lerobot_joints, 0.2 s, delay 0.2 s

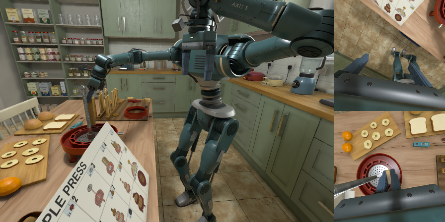R joints 85 23 -89 70 -118 74 -117, 655 -143 246, 46 -8 -89, -20 -98 -1, 10. L joints 125 73 -96 122 114 -108 52, 329 307 420, 0 0 -100, 0 -100 0, 110. Torso joints 463. Base. Camera 644 739 490, -42 -84 -35, -90 44 2
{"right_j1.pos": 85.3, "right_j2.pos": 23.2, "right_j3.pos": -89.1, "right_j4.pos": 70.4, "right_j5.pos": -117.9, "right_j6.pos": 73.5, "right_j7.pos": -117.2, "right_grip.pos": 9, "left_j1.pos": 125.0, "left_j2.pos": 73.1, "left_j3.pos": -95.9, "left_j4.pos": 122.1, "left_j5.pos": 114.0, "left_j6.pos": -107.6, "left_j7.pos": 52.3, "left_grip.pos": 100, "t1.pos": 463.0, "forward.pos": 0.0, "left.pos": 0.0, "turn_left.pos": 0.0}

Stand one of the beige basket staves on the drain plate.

{"right_j1.pos": 84.5, "right_j2.pos": 22.7, "right_j3.pos": -89.5, "right_j4.pos": 69.8, "right_j5.pos": -118.2, "right_j6.pos": 73.0, "right_j7.pos": -117.2, "right_grip.pos": 0, "left_j1.pos": 125.0, "left_j2.pos": 73.0, "left_j3.pos": -95.9, "left_j4.pos": 122.1, "left_j5.pos": 114.0, "left_j6.pos": -107.6, "left_j7.pos": 52.3, "left_grip.pos": 100, "t1.pos": 463.0, "forward.pos": -0.1, "left.pos": -0.2, "turn_left.pos": 0.0}
